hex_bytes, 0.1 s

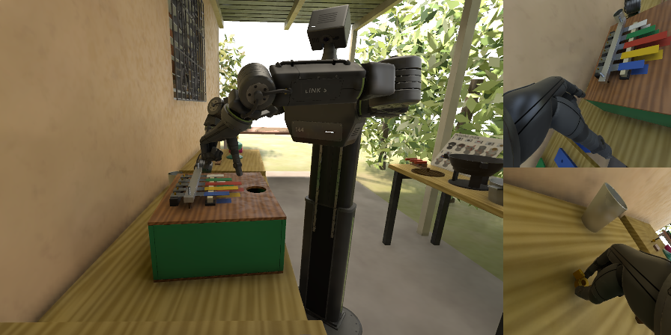R -286 469 1207, 0 100 0, -55 0 83, 6, tips 13 26 105, 13 52 105, 5 37 56, -8 34 50, -18 34 45. L -67 143 538, 0 100 0, 83 0 -56, 60, tips 13 11 103, 13 -87 104, 5 -37 62, -8 -34 55, -18 -32 50. Base. Camera 1318, 0 25 97, 100 -2 0

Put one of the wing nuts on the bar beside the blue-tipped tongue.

7FC7FB7AF800800800FFF8008008008008008008008008008028057EF7FC8097F2800800800800800800416800800800800800800800800800800800800800800800800800800
